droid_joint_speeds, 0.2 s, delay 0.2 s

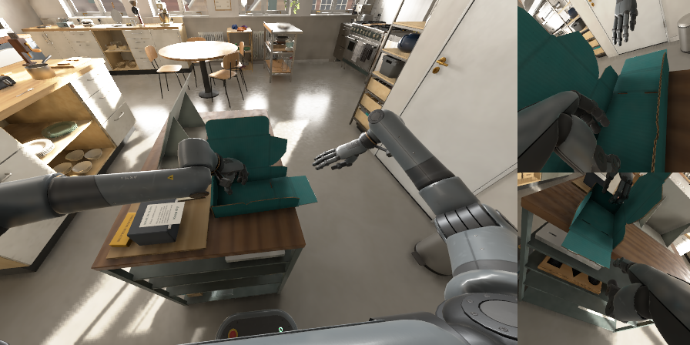R joints 35 56 -18 74 91 -89 -67, 591 -385 906, -3 -7 -100, 22 97 -7, 49, tips 28 82 94, 33 142 96, 6 153 101, -22 144 97. L joints 66 64 -77 126 53 -51 47, 517 38 944, -3 1 -100, -76 65 3, 44, tips 17 -17 124, 26 -77 124, 6 -77 124, -15 -77 121. Torso joints 656. Base. Camera 129 -8 1411, 69 -6 -72, -9 -100 0

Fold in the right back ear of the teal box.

[0.27, -0.37, -0.24, -0.26, -0.19, 0.13, 0.00, 0.49, 0.000, 0.000, 0.000, 0.000, 0.000, 0.000, 0.000, 0.000, 0.000, 0.000, 0.000, 0.000, -0.05, -0.05, -0.10, -0.22, 0.37, 0.35, -0.82, 0.54, 0.000, 0.000, 0.000, 0.000, 0.000, 0.000, 0.000, 0.000, 0.000, 0.000, 0.000, 0.000, 0.007, 0.000, 0.000, 0.00]
